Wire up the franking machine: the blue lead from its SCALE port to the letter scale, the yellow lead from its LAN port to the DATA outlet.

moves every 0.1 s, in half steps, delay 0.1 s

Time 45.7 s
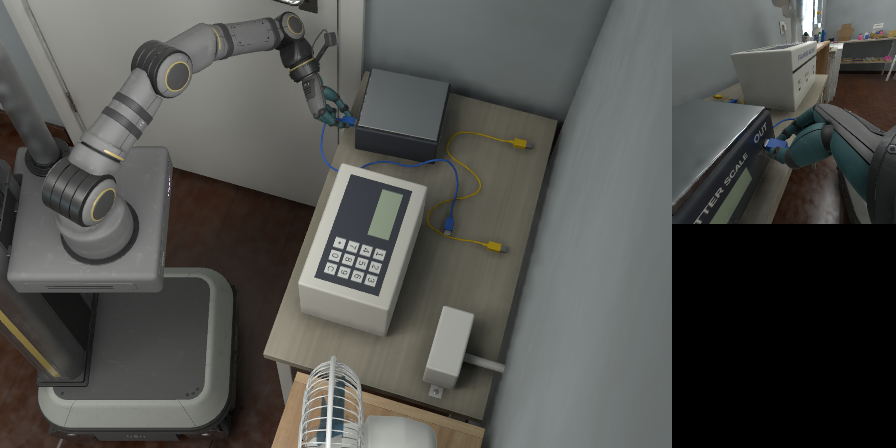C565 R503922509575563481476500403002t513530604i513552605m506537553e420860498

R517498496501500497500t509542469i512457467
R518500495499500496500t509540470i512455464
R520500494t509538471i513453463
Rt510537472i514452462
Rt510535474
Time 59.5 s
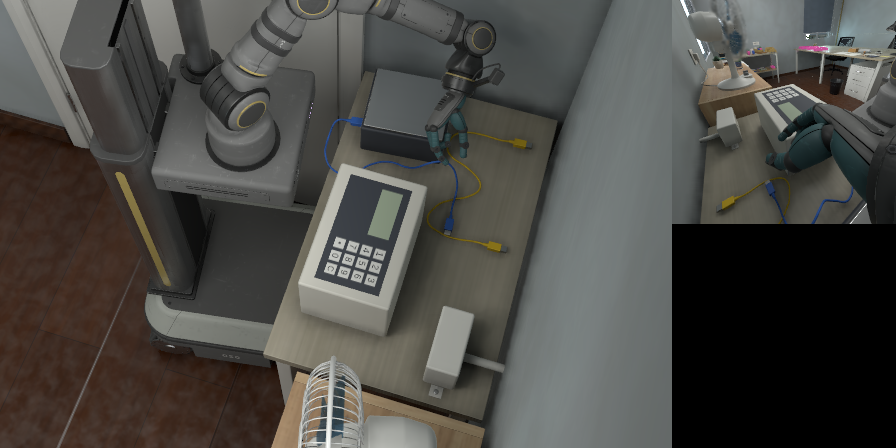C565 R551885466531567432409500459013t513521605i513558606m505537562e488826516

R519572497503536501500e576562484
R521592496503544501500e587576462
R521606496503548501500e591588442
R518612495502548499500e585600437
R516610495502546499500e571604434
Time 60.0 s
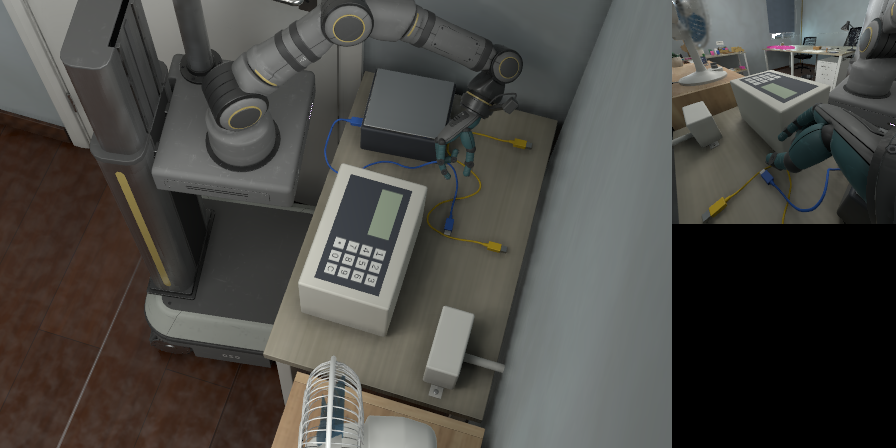C565 R555902466510567427401500486013t513521605i513558606m505537562e503839511

R511602495503542498500e558604438
R509582496503530498500e539586450
R505562497502518499500e526566464
R503534498502508499500
hold
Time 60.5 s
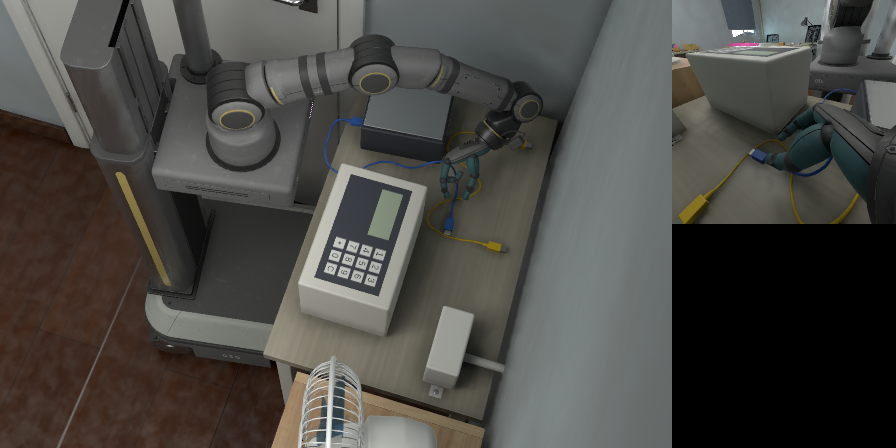C565 R557922465492568427401500512013t513521605i513558606m505537562e515861498

R500502500
R499500498500500500500
hold
hold
R500498500
R500498500
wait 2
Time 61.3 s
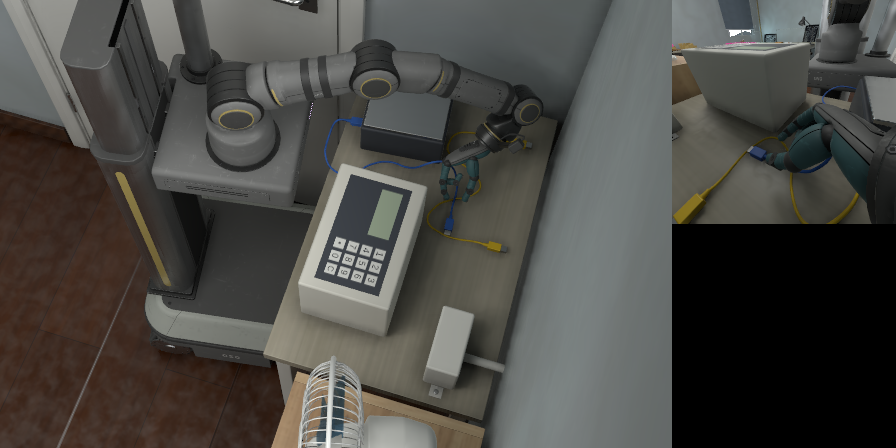C565 R557922465491569428401500512013t513521605i513558606m505537562e515862498

R496510486500502500500
R492522474500506500500e505514475
R491532465500508500500
R491534465500508500500
R493532471500506500500
R493528478
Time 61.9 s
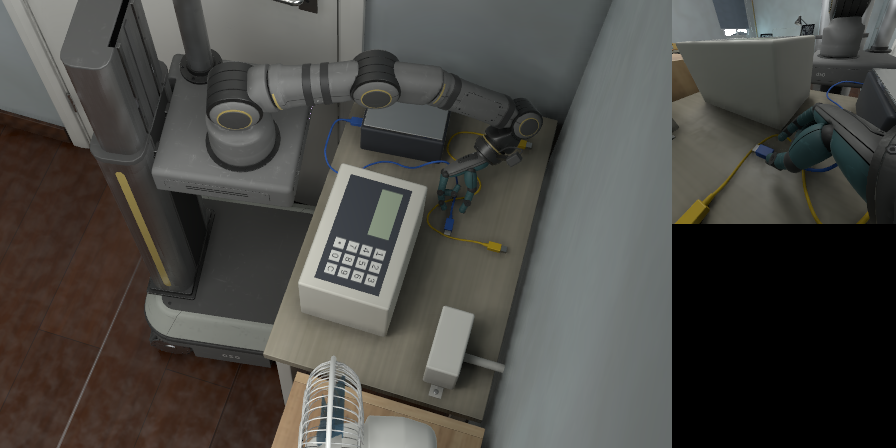C565 R555927461489568428401500516013t513521605i513558606m505537562e516865494

R495524484500502500500
R498522489
hold
R499506496
hold
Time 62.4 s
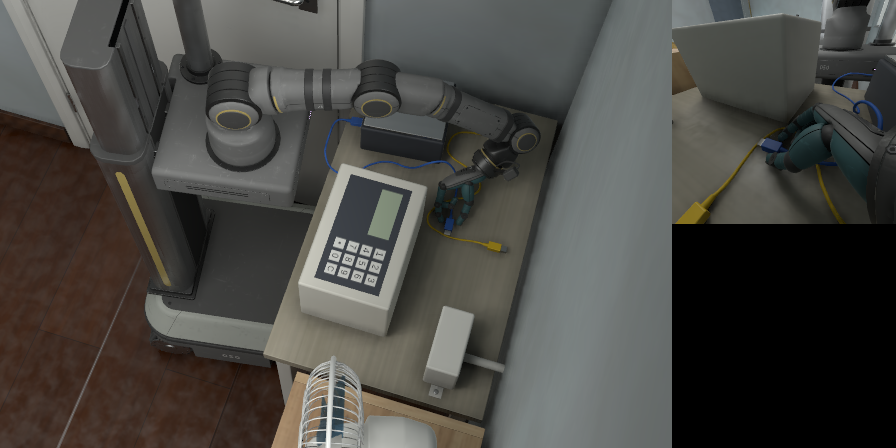C565 R554932457487568428402500518013t513522605i513558606m505537562e516869492

hold
hold
Rt500505500i500496500
Rt499507500i500494500
Ri500494500
Rt500507500i501493500
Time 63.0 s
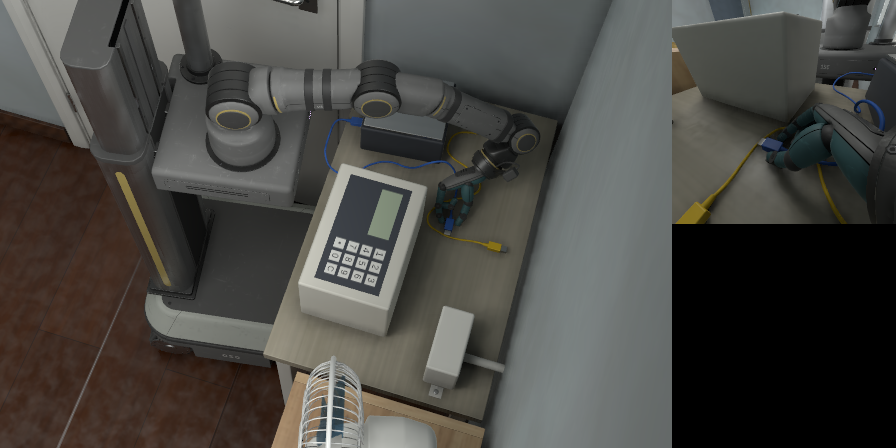C565 R554932457487568428402500518007t513526605i513554606m505537562e516868492

Rt499503499i500497499
Rt500513495i502487495m500500499
Rt502523490i504478490m500500497
Rt501519493i503482493
R500500500t501514495i502487495m500500497
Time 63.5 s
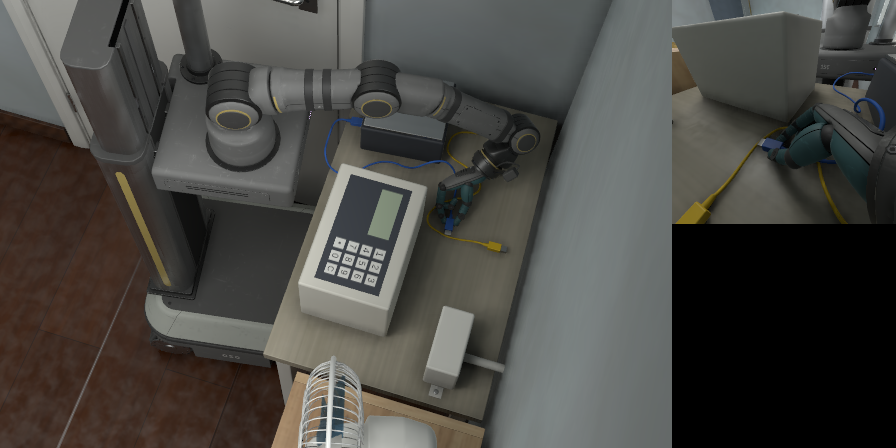C565 R554932457487568428402500518003t513528604i513551605m505537560e516869492

Rm500500497
hold
Rm500500497
hold
hold
Rm500500498
hold
hold
Rm500501498
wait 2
R499478506500492500500
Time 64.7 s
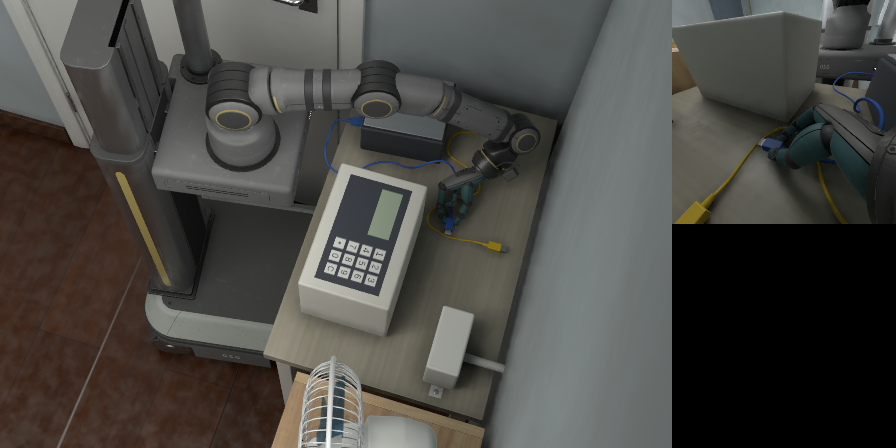C565 R554932457487568428402500518004t513528604i513551605m506538553e516869492

R499456513500482500500
R498436518500466500500
R494432520500452500500
R493436522500440500500
R492440520500436500500
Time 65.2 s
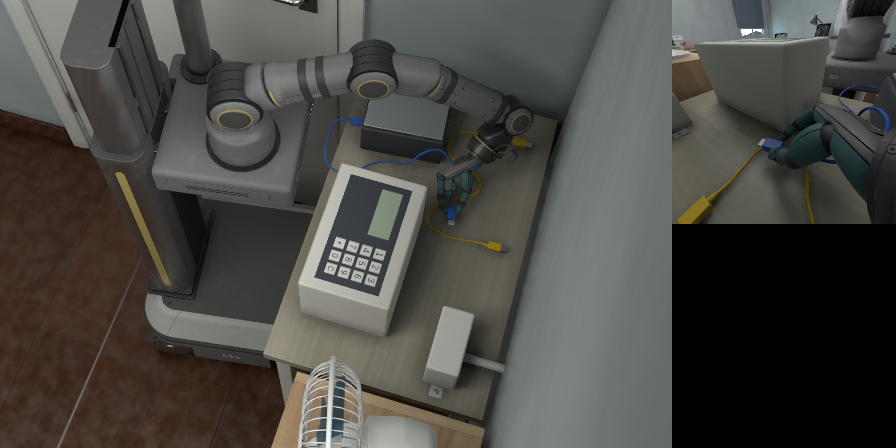C565 R555924460500568427400500501004t513528604i513551605m506538552e513855496

R492448520500434500500
R490454518498436501500
R489458517498436501500
R489462517499436503500
R489464517501434502500t501515495i503485495
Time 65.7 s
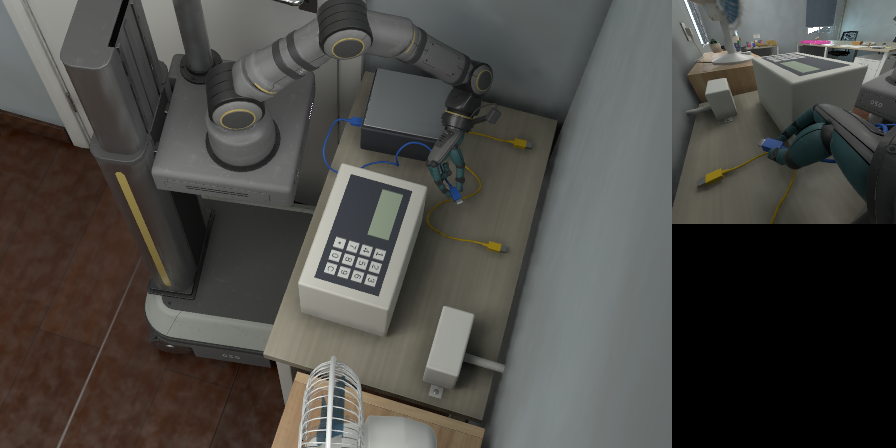C565 R554912465535568435412500453004t513528604i513551605m506538552e500833501

R490468518501436502500
R490474521500438500500t501518493i503482493
R491480523500442500500t502521492i503479491
R494490523500452500500t502519493i502481492
R494496520500464500500t503520492i504480491
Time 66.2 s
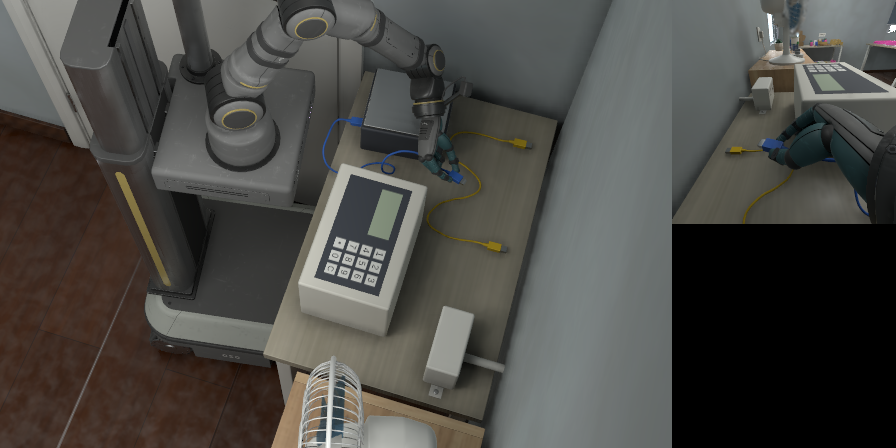C565 R553905470562568461447500415004t513528604i513551605m506538552e482818500

R497500514500478500500t502513495i503486495
hold
Ri502487495
hold
hold
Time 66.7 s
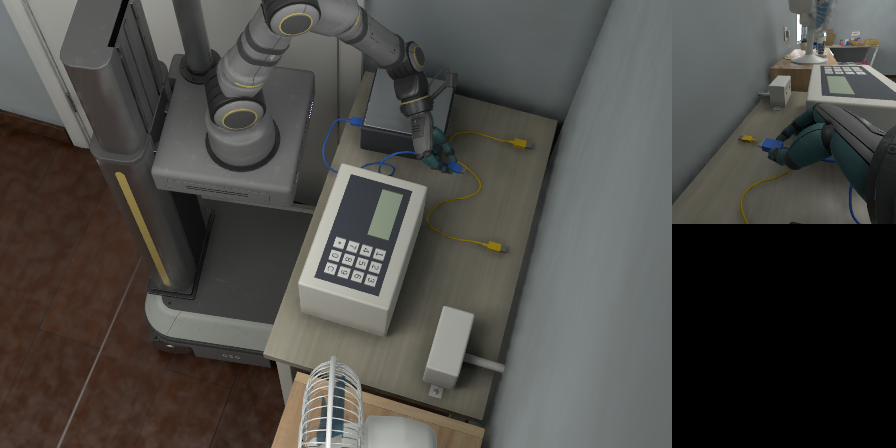C565 R552905473567568470459500409004t513528604i514551605m506538552e480817500

hold
hold
B494499502
B483498506
B470497510
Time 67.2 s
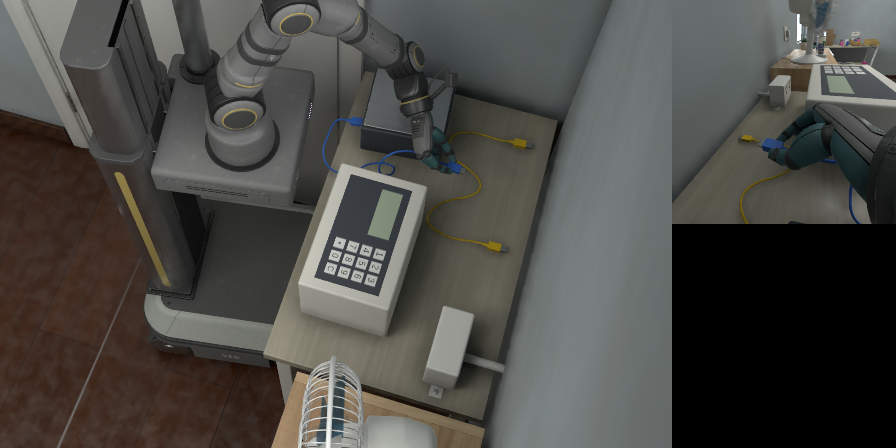C565 R550906474567568470459500409004t513528604i513551605m506538552e477817501

B459495514
B449493518
B441492520
B436492522
B433492523
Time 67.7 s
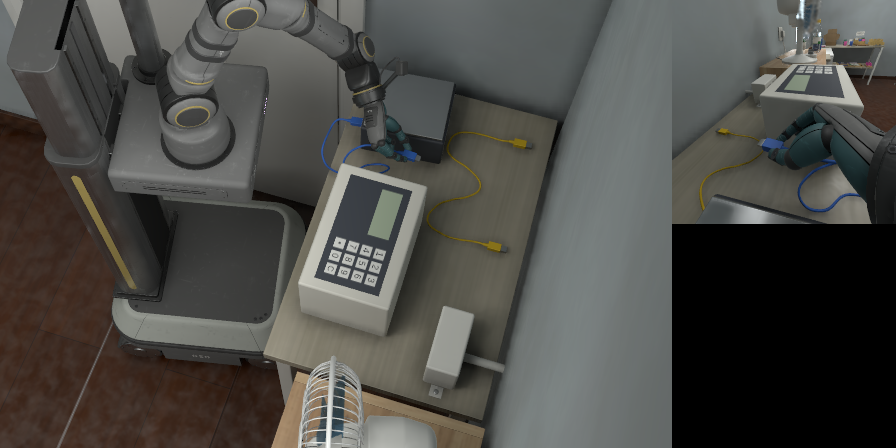C565 R524905482568568474465500406004t513528604i513551605m506538552e450817504

B432491524
B434491523
B439492521
B446493519
B455495516
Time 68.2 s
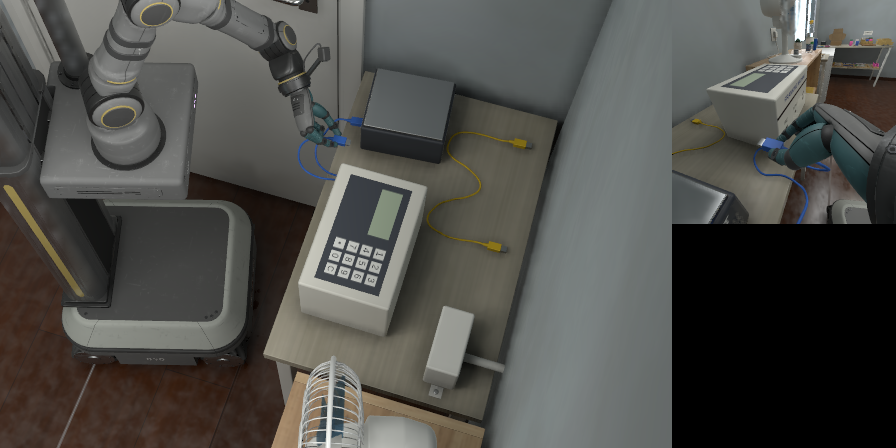C565 R494905489570568479472500404004t513528604i513551605m506538552e422817505

B465496512
B477497508
B490499504
hold
hold
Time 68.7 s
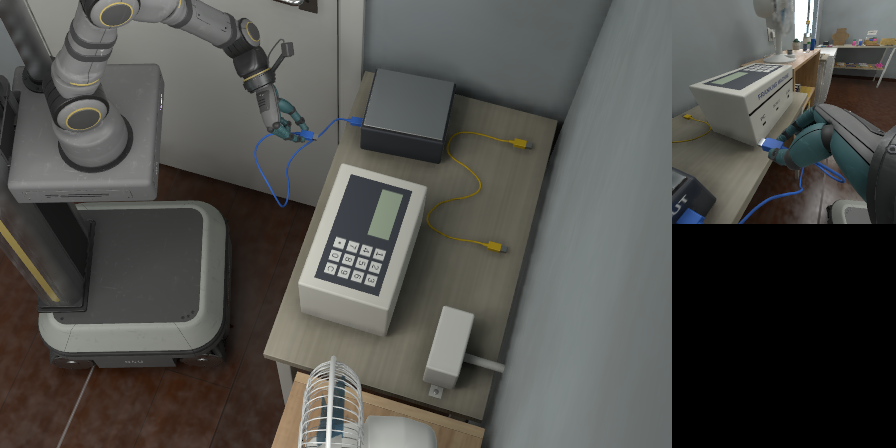C565 R482905491571568482475500403004t513528604i513551605m506538552e405817506

hold
hold
hold
hold
hold
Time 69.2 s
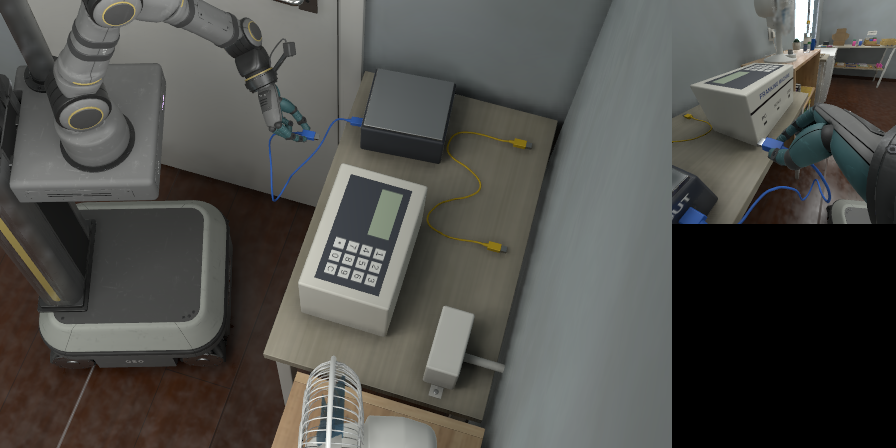C565 R482905492571568482475500403004t513528604i513551605m506538552e405817506

hold
hold
hold
hold
hold
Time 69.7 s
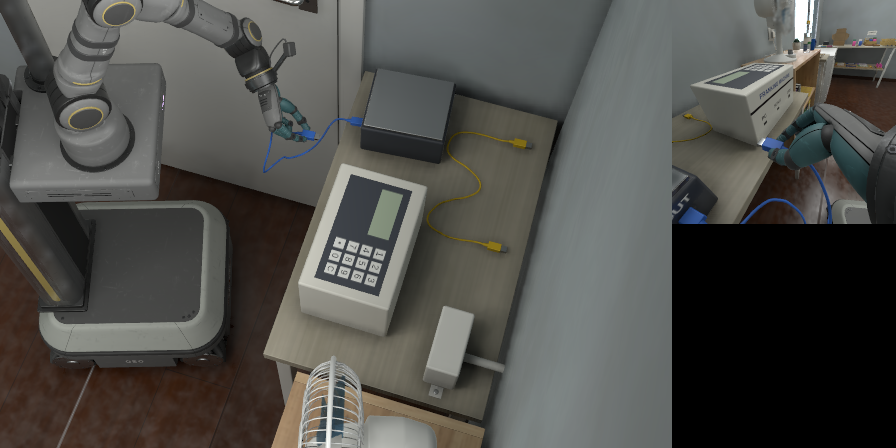C565 R482905492571568482475500403004t513528604i513551605m506538552e405817505

hold
hold
hold
hold
hold
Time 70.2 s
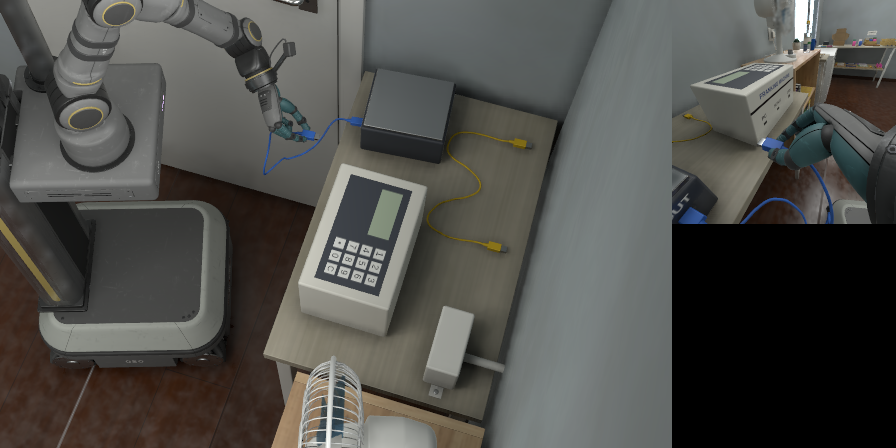C565 R482905491571568482475500403004t513528604i513551605m506538552e405817505

hold
hold
hold
hold
hold
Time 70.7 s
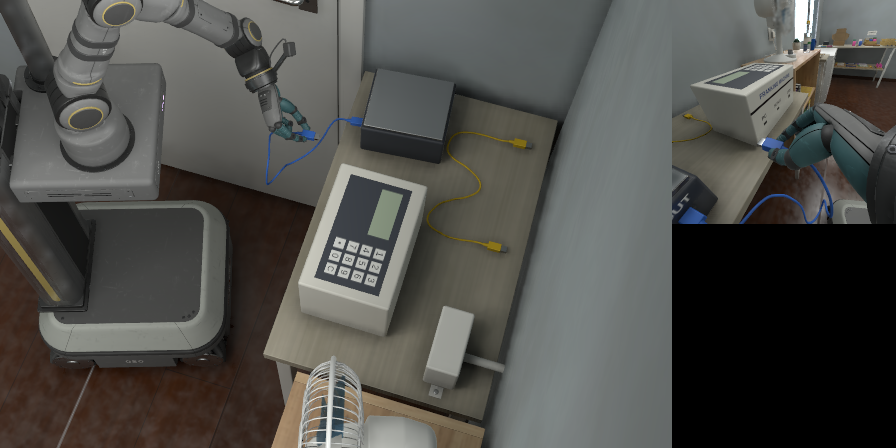C565 R482905492571568482475500403004t513528604i513551605m506538552e405817505

hold
hold
hold
hold
hold
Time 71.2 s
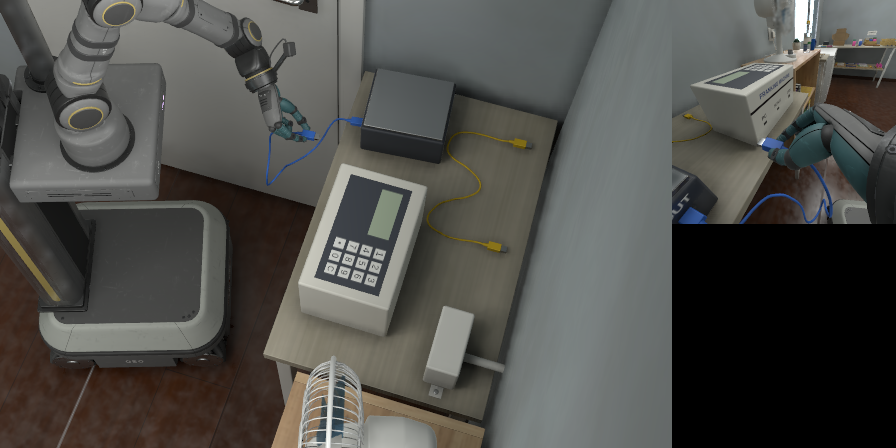C565 R482905491571568482475500403004t513528604i513551605m506538552e405817505

hold
hold
hold
R494508476
R488518448501502502500
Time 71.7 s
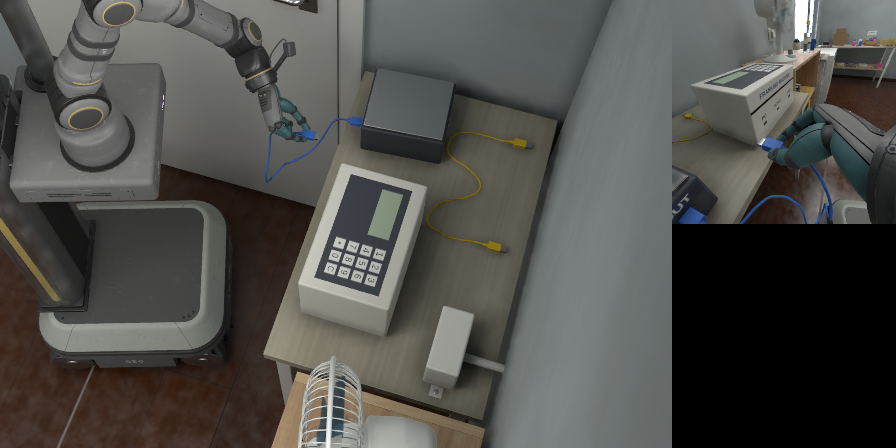C565 R482906491571568482475500403004t513528604i513551605m506538552e405817505

R482528421
R482532407501504502500
R483534401501504502500
R486536399499504503500
R491536398501504504500
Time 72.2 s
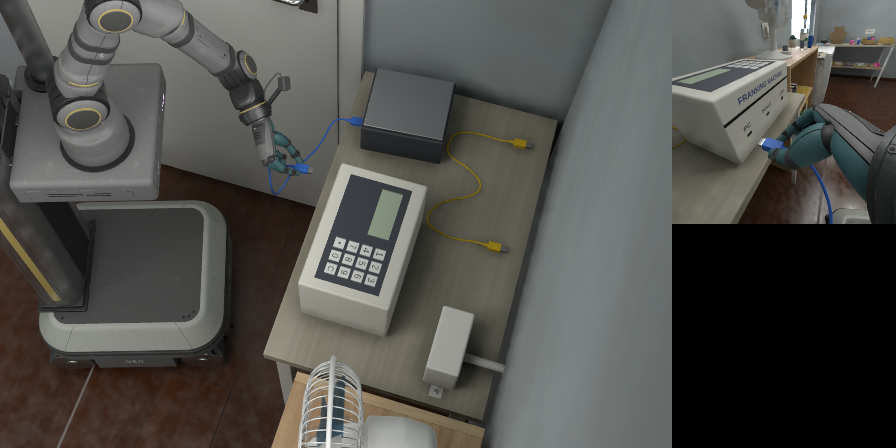C565 R478912472570569480473500404004t513528604i513551605m506538552e407817501

R495536398
R504534400501504502500t502515496i502485495
R510532402501504502500t502518494i503482493
R517524420t503520492i504480491
R519518437t503523490i505477489
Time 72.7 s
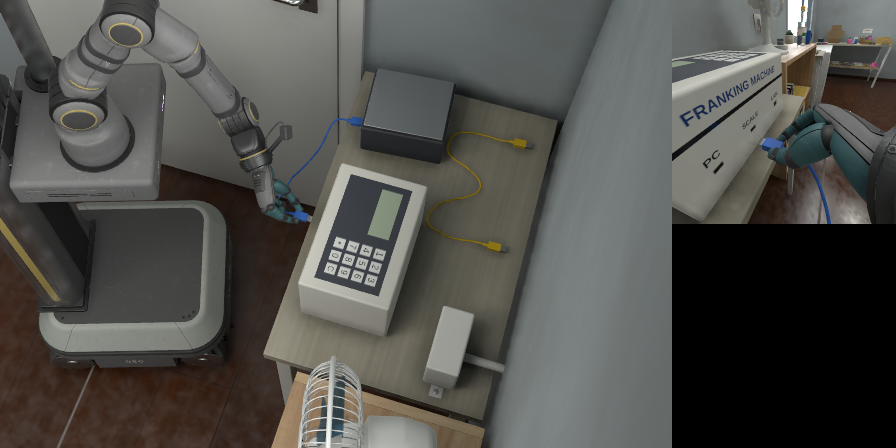C565 R478919452568571479470500404004t514528604i513551605m506538552e413820498

R515508464t503525489i505475488
R508504483t501519493i503481492
Rt500513496i502487495
hold
hold
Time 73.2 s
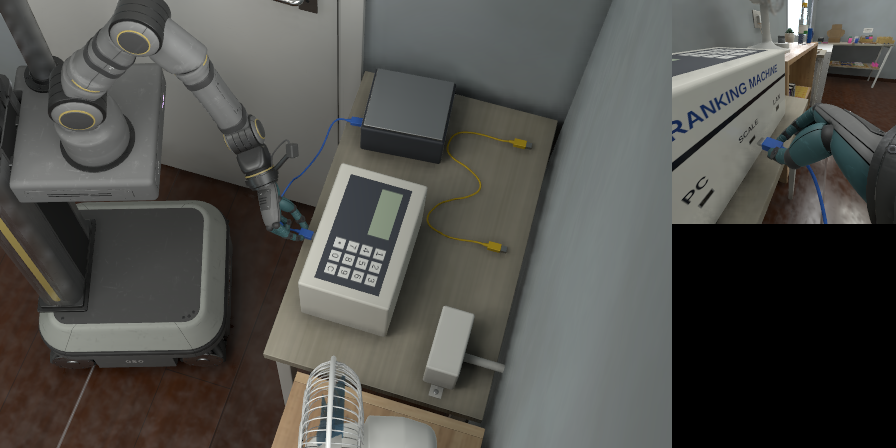C565 R480921446568571479470500405004t514528605i513551605m506538552e417823495

hold
hold
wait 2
R507500500497500502500
R513500498493500504500
R516500499
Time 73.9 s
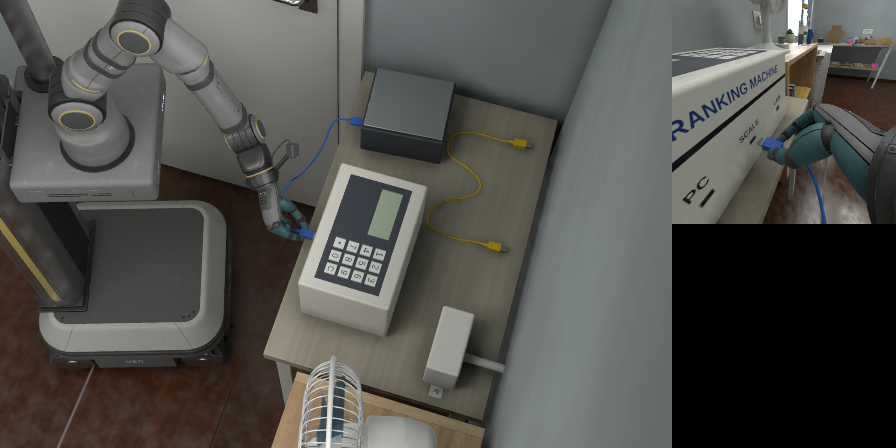C565 R481921446567571478470498405004t514528605i513551605m506538552e418824496

R514500496496500501500
R509500496
R508500497
R508500497500502500500
R508500497
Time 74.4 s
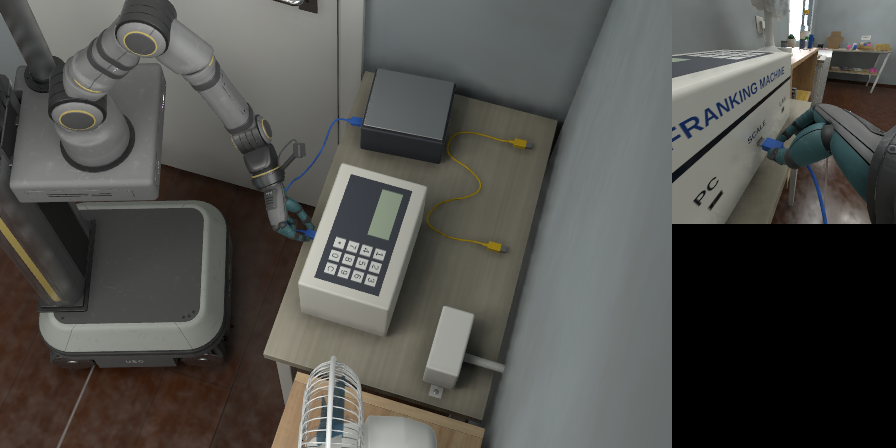C565 R483921445567571476470496405004t514528605i513551605m506538552e419825496

R509500499500504500500
R510500501500504500500t502517494i503484494
Rt503520493i504481493
R507500500500502500500t503522491i504479491
Rt503524490i501475488
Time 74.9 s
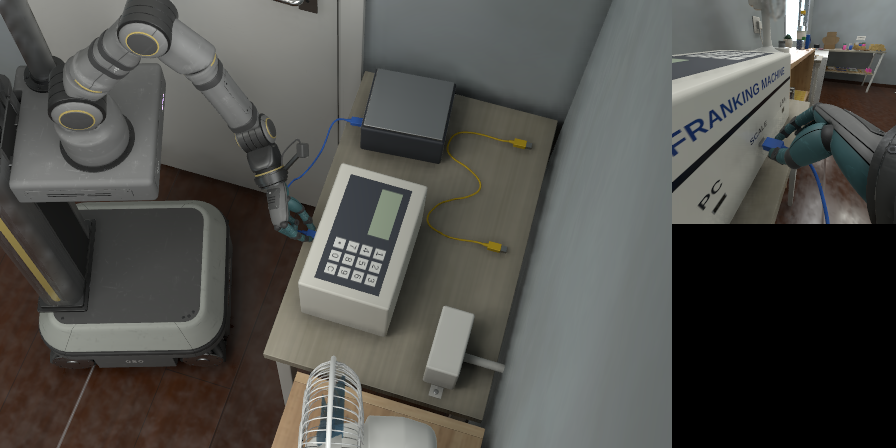C565 R484921445566571474467496406003t513529604i520551606m506538552e420825496

Rt504526488i499472485
Rt506527487i503471484
Ri505471485
Rt507527487
hold
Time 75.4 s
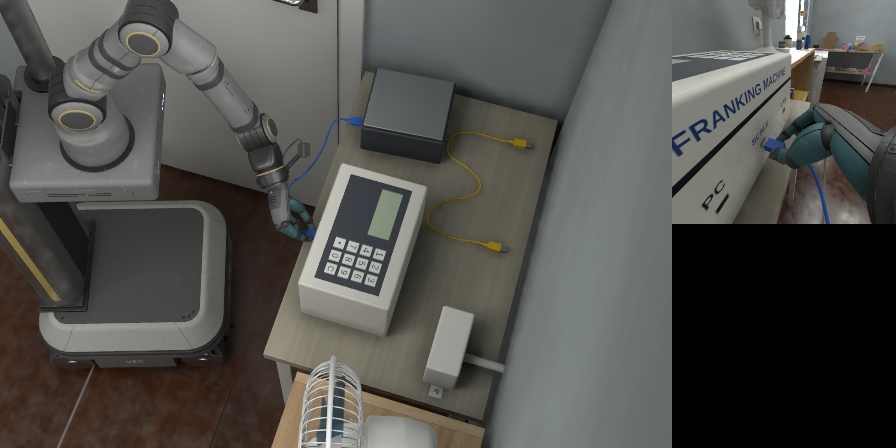C565 R485921445566571474467496406003t512529604i513551605m506538552e420825496

hold
hold
R508502497t506530485i507470484
R512502497t506532483i507469482
R516502495i507468482
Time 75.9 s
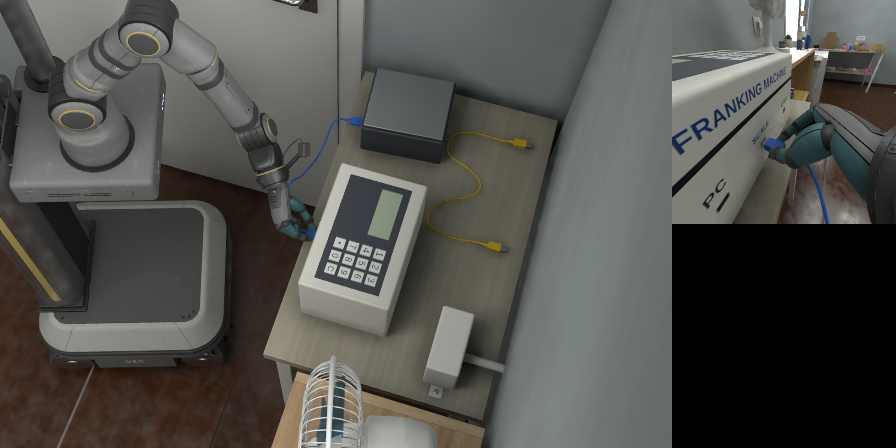C565 R485921445566571474467496406003t513529604i513551605m506538552e421826496

R518502495
R520502494
R521502496
hold
Rt508530484i507469483
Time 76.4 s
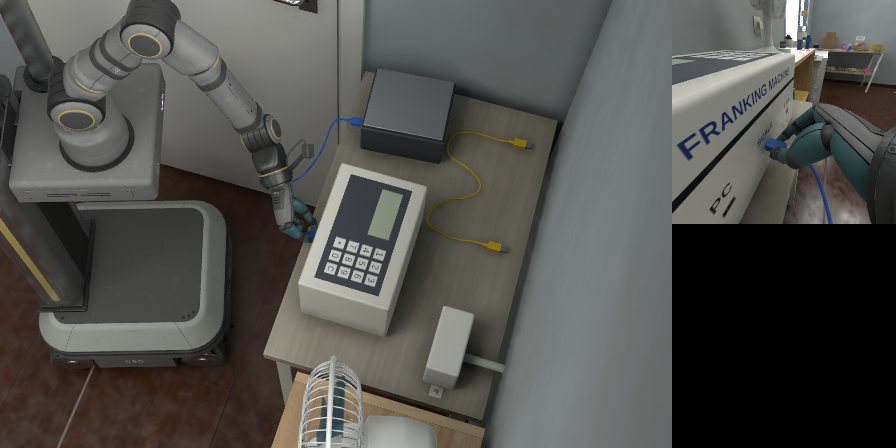C565 R486921445566571474467496406003t512530604i513552605m506538552e421826496

hold
Rt508529485
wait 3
R514504496
hold
hold
R514504496
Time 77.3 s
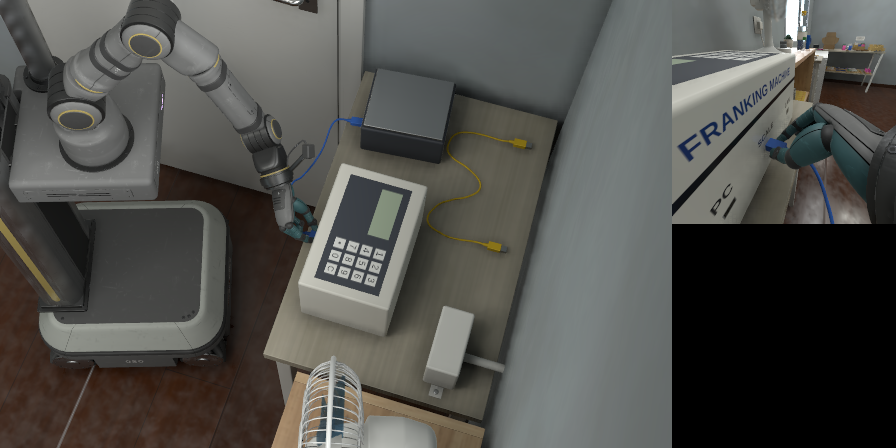C565 R487921445566571474467496406002t512530604i513552605m506538552e422826496

hold
hold
hold
hold
hold
R509502499
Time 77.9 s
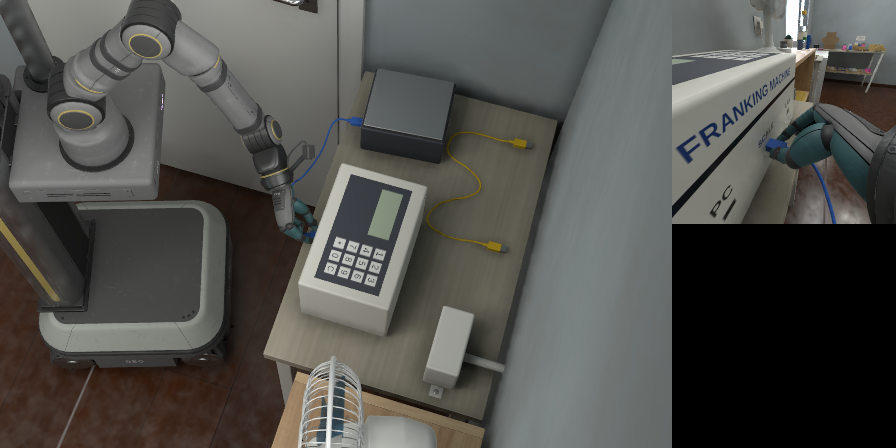C565 R487921444566571474467496406002t512530604i513552605m506538552e422827496

R504502499
R498500501
R497500502
R497500502
hold
R498500501
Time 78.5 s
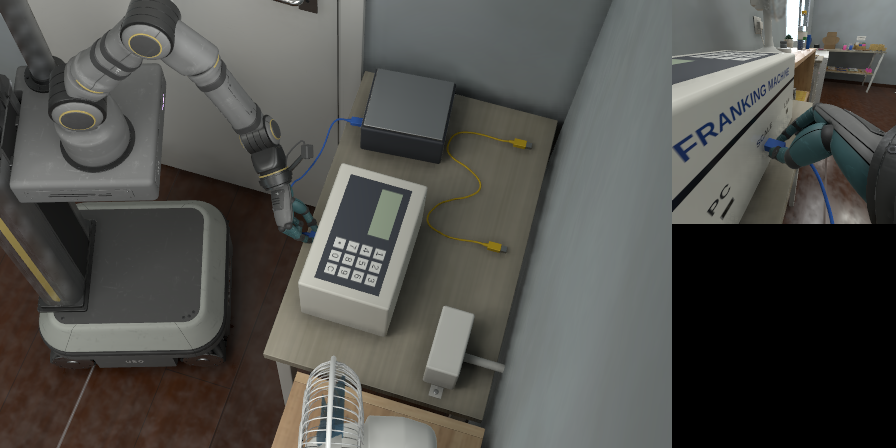C565 R486921445566571474467496406003t513530604i513551605m506538552e421826496

Rt507529485i507470484
hold
hold
hold
Rt503515495i503483494
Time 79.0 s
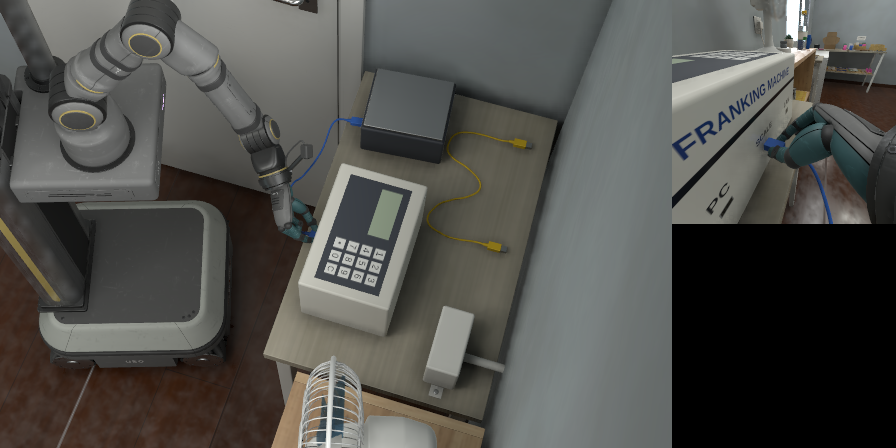C565 R486921445566571474467496406003t515530604i513551605m506538552e421826496

Rt499500500i500499500
Rt500499500i500501500
Rt501499500i500501500
Rt501499499i500501499
Rt500498499i500502499
Rt499493500i500505500m500499504
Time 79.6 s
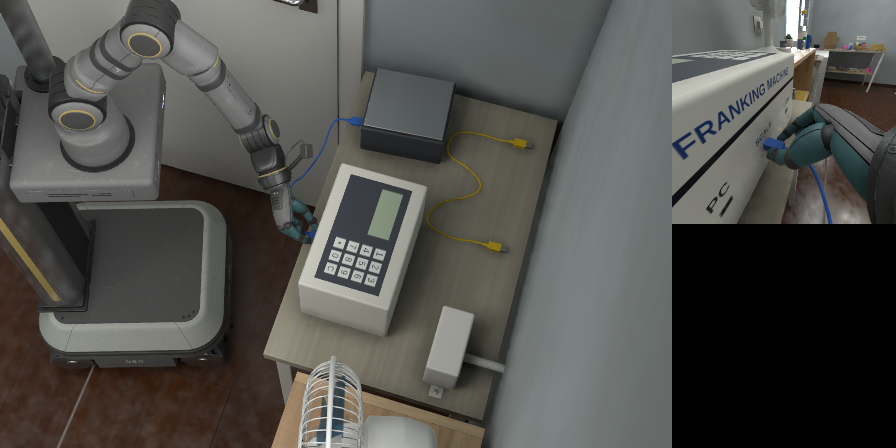C565 R486921445566571474467496406007t515527604i513555605m506538552e421826496

Rt499494500i500505500m500498506
Rt499496500i500502500m500499507
Rt499499500m500500505
R496490501i500499500m500500504
R484472505
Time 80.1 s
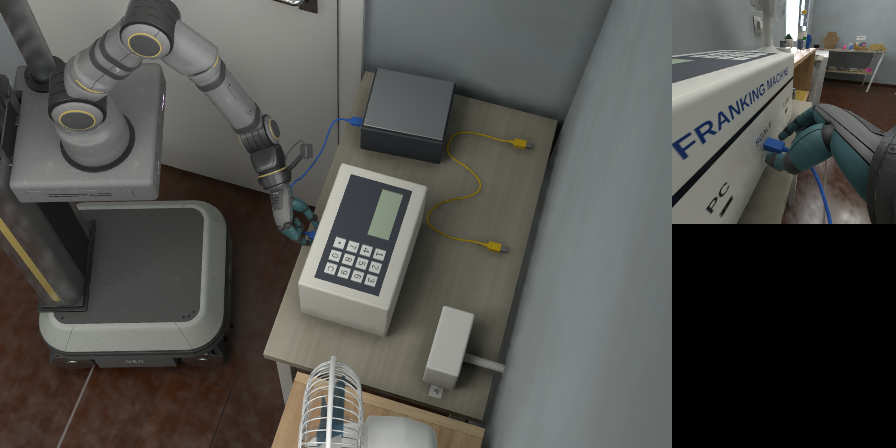C565 R486921445566571474467496406014t513521604i513558605m506536561e421826496

R477444513501498502500
R473416525502496503500
R481396536504494502500
R493384548505494504500
R515388555505492504500
